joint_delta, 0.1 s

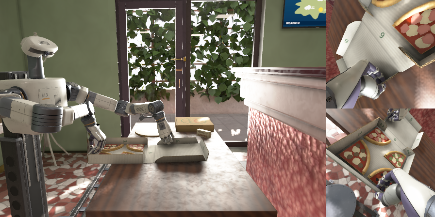R joints 85 18 -97 124 65 -85 89, 347 24 862, -34 -12 -93, 88 30 -36, 6, tips 15 34 124, 22 55 125, 4 54 125, -13 52 121, -28 52 109. L joints 61 36 -54 76 52 -82 -46, 663 296 847, 14 59 -80, -39 77 50, 2, tips 15 -35 122, 20 -51 124, 3 -53 125, -12 -50 121, -27 -51 109. Torso joints 643. Base. Camera 1012 -927 1282, -28 94 -18, 96 29 -1

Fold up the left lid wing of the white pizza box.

R500499501497503501497494t502528488i498485494m501494497r500497499l500500500 L534450441464432440516498t503479492i500511495m502512495r500503498l500502500 B500500500
